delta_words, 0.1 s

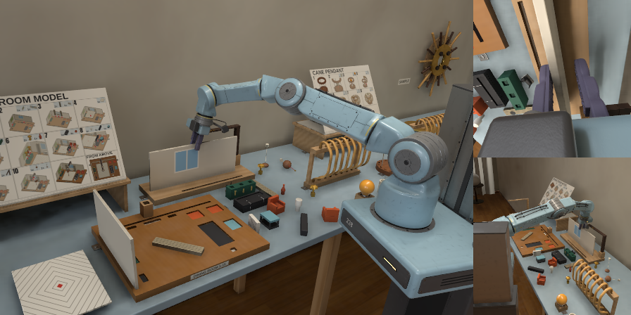R -109 562 1360, -21 97 -15, -58 0 81, 24. Base. Camera 702, 3 40 92, 100 -7 0

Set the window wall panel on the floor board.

R away 1 close 24 B500500500
